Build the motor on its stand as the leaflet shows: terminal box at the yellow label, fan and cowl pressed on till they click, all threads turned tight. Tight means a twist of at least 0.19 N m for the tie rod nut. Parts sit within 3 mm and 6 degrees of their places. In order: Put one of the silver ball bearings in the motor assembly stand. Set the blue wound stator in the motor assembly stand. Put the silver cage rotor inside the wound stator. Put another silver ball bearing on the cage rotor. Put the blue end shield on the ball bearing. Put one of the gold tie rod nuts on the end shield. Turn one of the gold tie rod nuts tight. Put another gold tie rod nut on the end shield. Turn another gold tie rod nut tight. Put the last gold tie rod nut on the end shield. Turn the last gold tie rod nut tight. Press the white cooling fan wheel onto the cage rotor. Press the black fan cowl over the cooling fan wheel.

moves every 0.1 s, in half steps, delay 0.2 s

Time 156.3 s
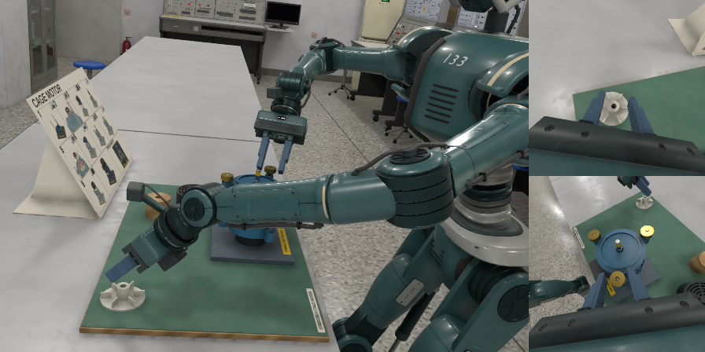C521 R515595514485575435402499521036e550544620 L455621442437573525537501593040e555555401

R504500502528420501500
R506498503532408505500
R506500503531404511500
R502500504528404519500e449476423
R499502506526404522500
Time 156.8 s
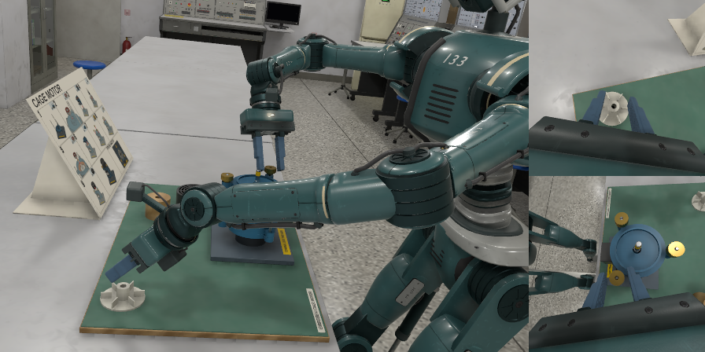C521 R516595514521588457410500456036e539541608 L455621442437573525537501593040e555555401

R499502506522404528500
R498502504515404530500
R498500504509404533500e487474467
R498500502505404533500
R496500502499406528500
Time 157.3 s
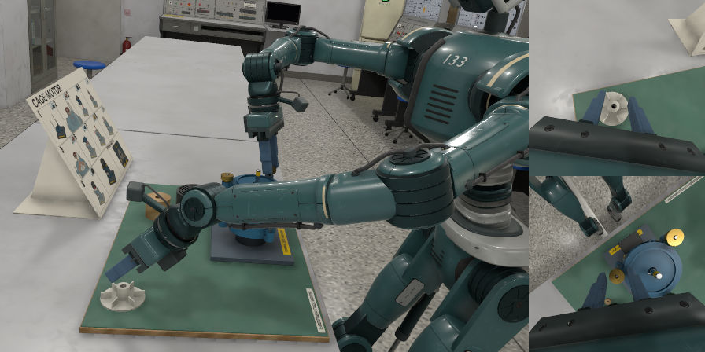C521 R516595516519598496480500402036e529536590 L455621442437573525537501593040e555555401

R498500500496406520500
R498500500495406510500
R498500500498412502500
R498500500500432500500
R500500500500454500500
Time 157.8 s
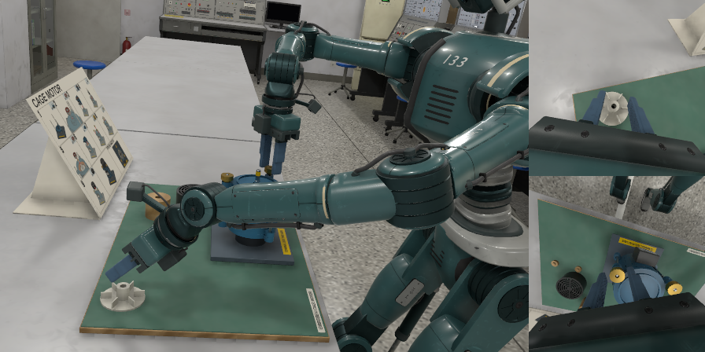C521 R515595516500600501563501422036e529533589 L455621442437573525537501593040e555555401

R502500500500476500500
R500502500
hold
hold
R500500500500502500475
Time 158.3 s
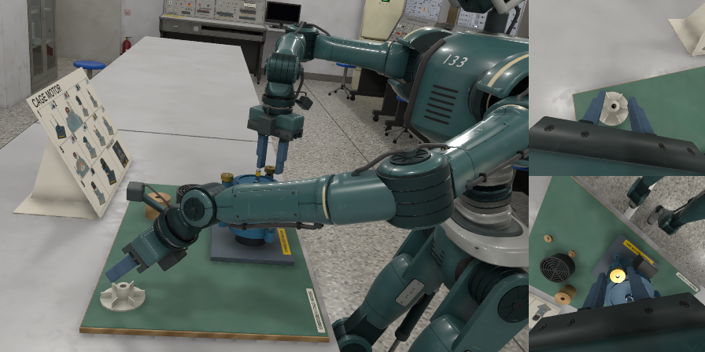C521 R515595516500600501583501444036e529534589 L455621442437573525537501593040e555555401

hold
hold
R498500502500500500500
R498500502500506500500
R500500502500538500500e500490498
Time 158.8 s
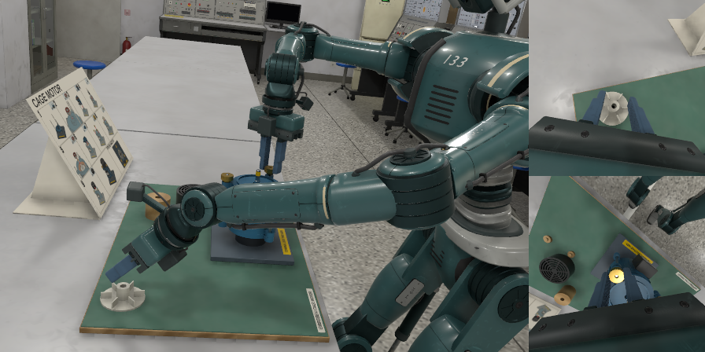C521 R516595515500600501583501444024e529534589 L455621442437573525537501593040e555555401

R500500502500574500500
R500500502500598500500
R502500500500608500500
R502500500500610500500
R502500500500612500500
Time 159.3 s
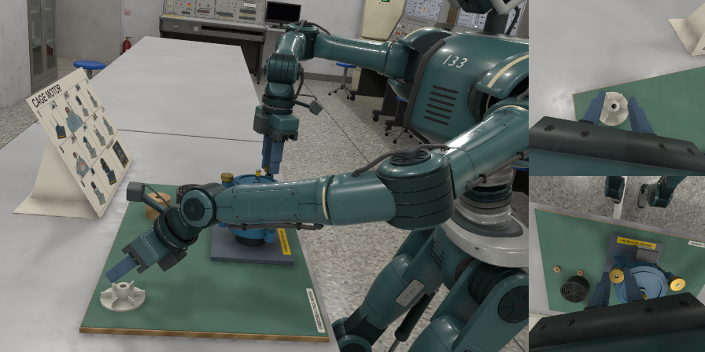C521 R515595516500600501539501408024e529533589 L455621442437573525537501593040e555556401

R502500500500612500500
R502500500500610500500
R502500500500610500500e500494500
R502500500500612500500
R500500498502612500500
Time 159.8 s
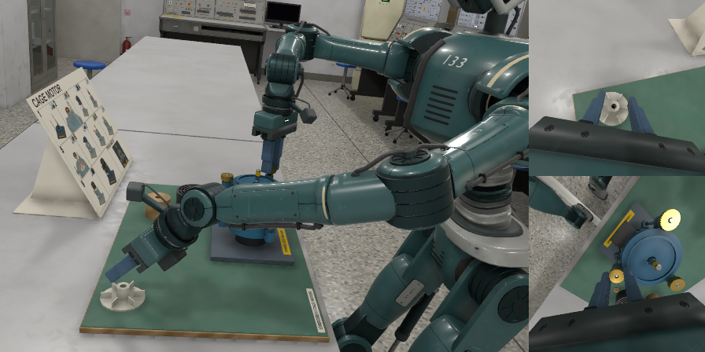C521 R515595516500600501432501427024e529533589 L455621442437573525537501593040e555555401

R500500498500612500500
R500500498500612500500
R500500498500612500500e500496500
R500500498500610502500
R500500498500612502500
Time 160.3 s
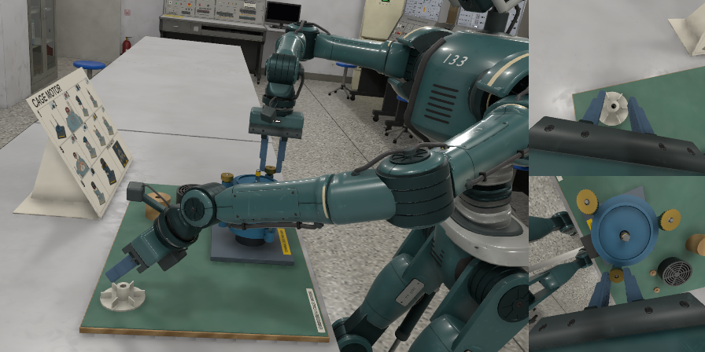C521 R516595516500600501401500512024e529533589 L455621442437573525537501593040e555555401

R500500498500612500500e500496500
R498500500500612500500
R498500500500610502500
R498500500500612502500
R498500500500612500500e500492498
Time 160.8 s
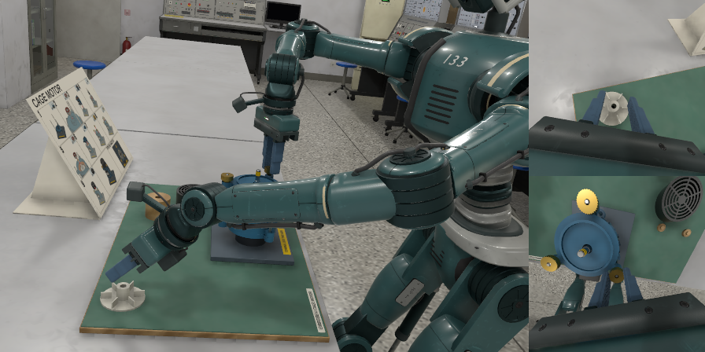C521 R516595516500600501461499592024e529532589 L455621442437573525537501593040e555555401

R498500500502612500500
R498500500502612500500
R498500500500610502500
R498500502500602502500
R498500502500590500500
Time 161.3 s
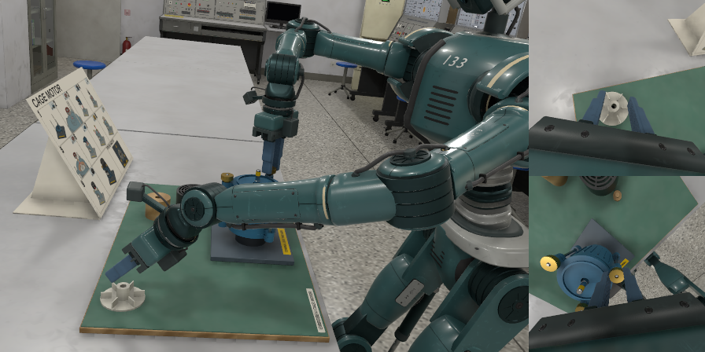C521 R516595515500600501560499580024e529531589 L455621442437573525537501593040e555556401

R500500502500556500500
hold
hold
R500500502502500500500
hold
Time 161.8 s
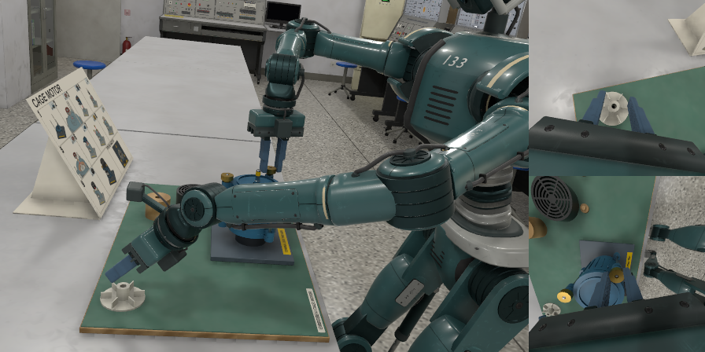C521 R516595515500600501592500539024e529531589 L455621442437573525537501593040e555556401

hold
R500500502500500500511
hold
hold
hold
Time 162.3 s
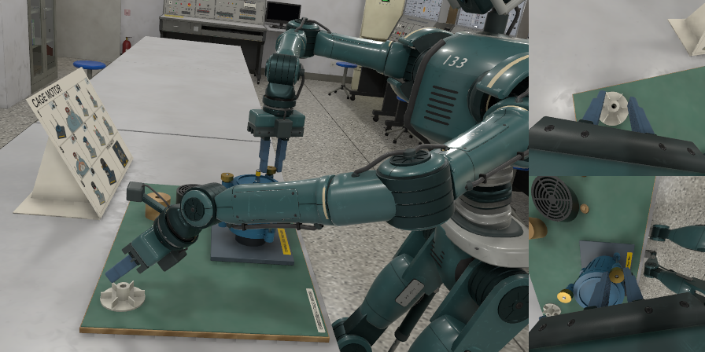C521 R516595516500600501592500538029e529531589 L455621442437573525537501593040e555556401

R500500500500492500500
R500500500500462500500
R500500500500426500500
R500500500500404500500
R500500498500394500500e500494500
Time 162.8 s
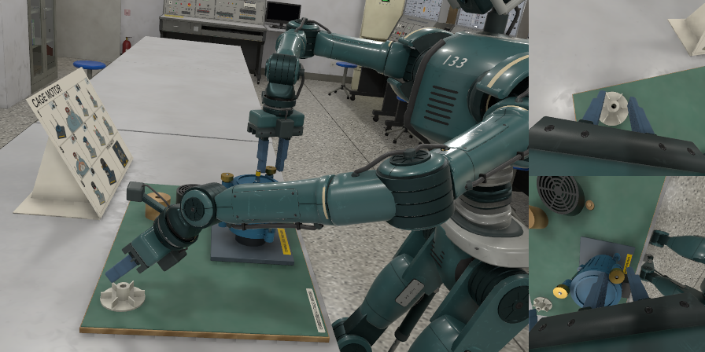C521 R516595516500600501578499563035e529531589 L455621442437573525537501593040e555556401

R500500498500390500500
R500498500500388500500
R500500500500388498500
R500500500500388500500
R500500500500388500500
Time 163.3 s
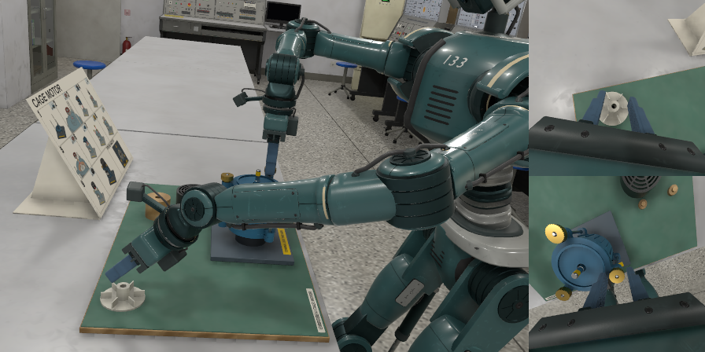C521 R516595516500600501497499600035e529531589 L455621442437573525537501593040e555556401

R500500500500390500500
R500500500500388500500e500500500
R500500500500388500500
R500500500500388500500
R500502500500390500500
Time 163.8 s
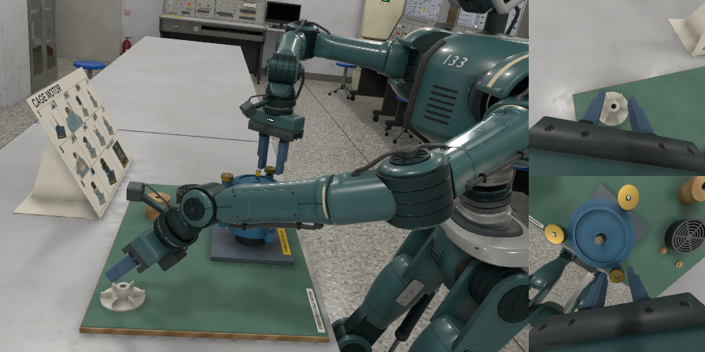C521 R516595516500600501407499538035e529532589 L455621442437573525537501593040e555555401

R500500500500390500500e500498500
R500500500500388498500
R500500500500388498500
R500500500500388500500
R500500500500388500500
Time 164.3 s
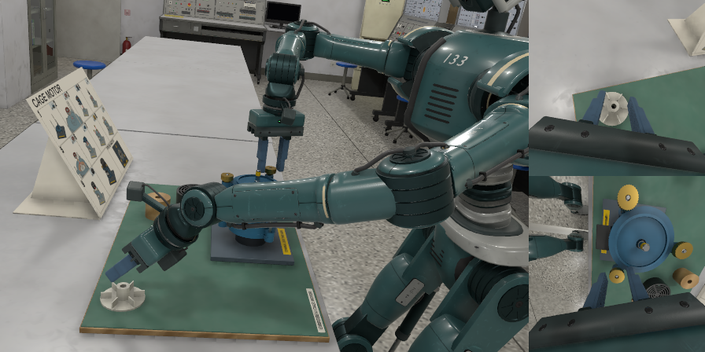C521 R516595516500600501421501439035e529533589 L455621442437573525537501593040e555555401

R500500500500388500500
R500500500500390500500e500494498
R500500500500388500500
R500498500500388500500
R500500500500390498500
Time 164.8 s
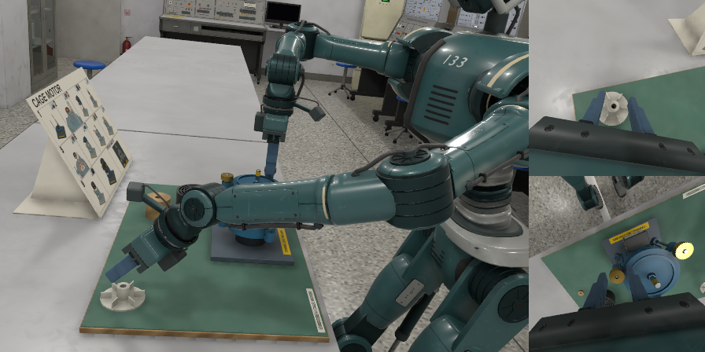C521 R516595516500600501502501400035e529533589 L455621442437573525537501593040e555556401

R500502500500398498500
R500500500500410500500
R500498500500446500500
R500500500500480500500
hold
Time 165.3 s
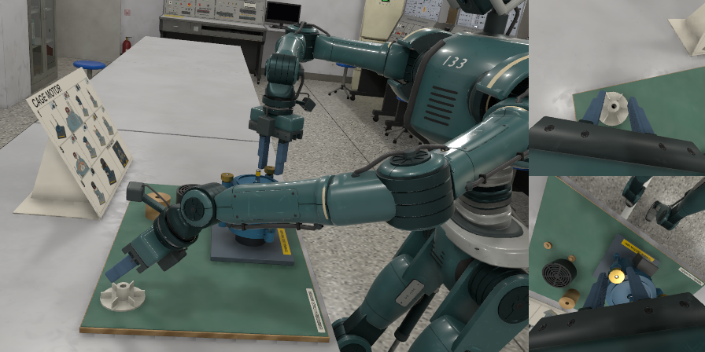C521 R516595516500600501581500441035e529534589 L455621442437573525537501593040e555556400

hold
R500500500500502500476
hold
hold
hold
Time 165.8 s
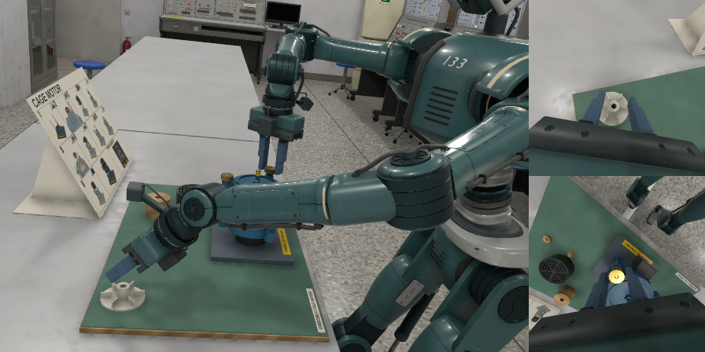C521 R516595516500600501583500444027e529534589 L455621442437573525537501593040e555556401

R500500500500506500500
R500500500500538500500
R500500500500574500500e500494500
R500500500500598500500
R500500500500606500500
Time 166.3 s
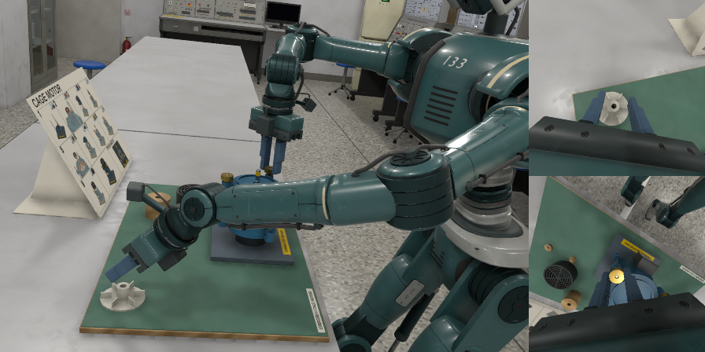C521 R516595516500600501564501423024e529533589 L455621442437573525537501593040e555556401

R500500500500610500500
R500500500502612500500
R500500500502612500500e500490500
R500500500500612502500
R500500500500612502500
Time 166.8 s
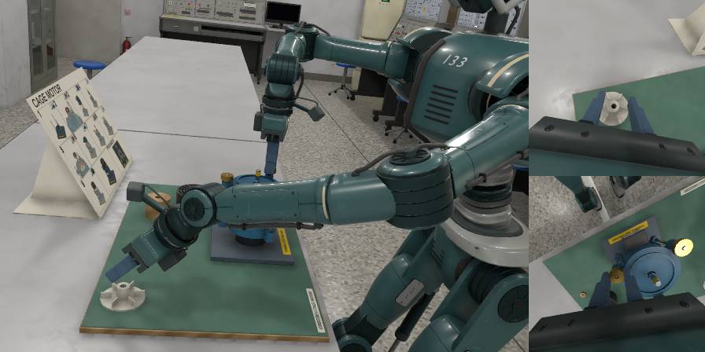C521 R516595516500600501477501403024e529534589 L455621442437573525537501593040e555555401

R500500500500612500500
R500500500500612500500
R500500500500610500500
R500500500500612500500
R500500500500612500500e500494500
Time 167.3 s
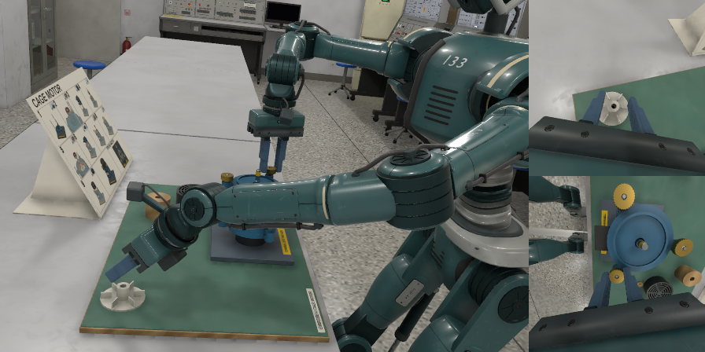C521 R516595516500600501404500471024e529533589 L455621442437573525537501593040e555556401

R500500500500612500500
R500500500500612500500
R500500500500612500500
R500500500500610500500
R500500500502610500500e500490500
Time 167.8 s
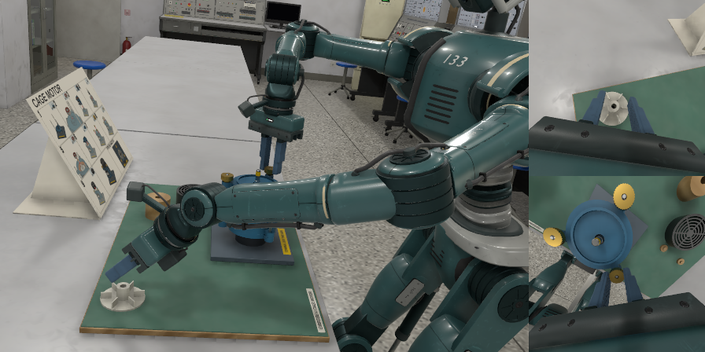C521 R516595516500600501427499568024e529532589 L455621442437573525537501593040e555555401

R500500500502612500500
R500500500500612500500
R500500500500612500500
R500500500502612500500
R500500500502610500500
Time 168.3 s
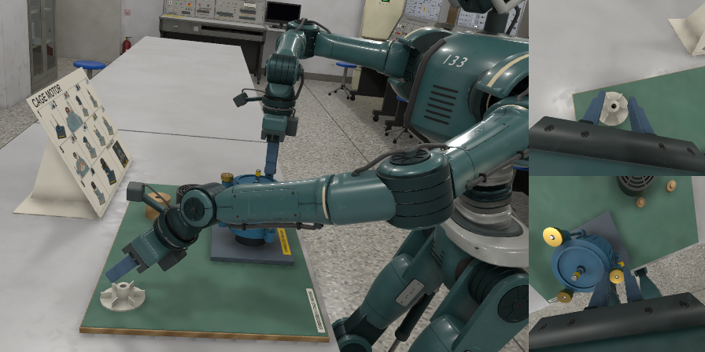C521 R516595516500600501522499598024e529531589 L455621442437573525537501593040e555555401

R500500500500602500500
R500500500500590500500
R500500500500556500500e500490498
hold
hold
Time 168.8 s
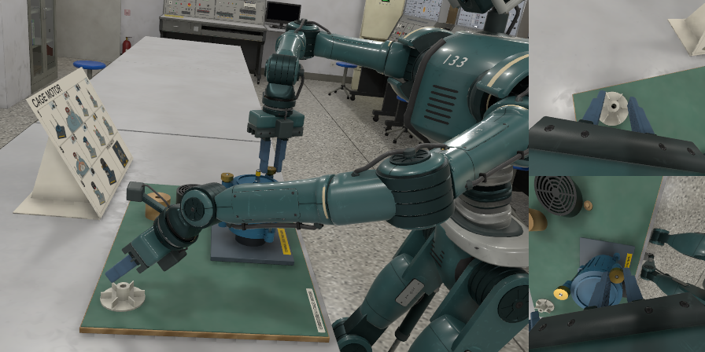C521 R516595516500600501591499542024e529532589 L455621442437573525537501593040e555555401

hold
R500500500500500500510
hold
hold
hold
R500500500500494500500
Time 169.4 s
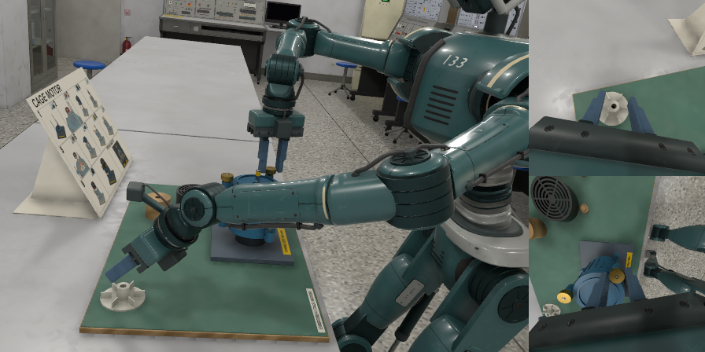C521 R516595516500600501592500539033e529531589 L455621442437573525537501593040e555556401

R500500500500462500500
R500500500500426500500
R500500500500404500500
R500500502500394500500
R500500502500388500500
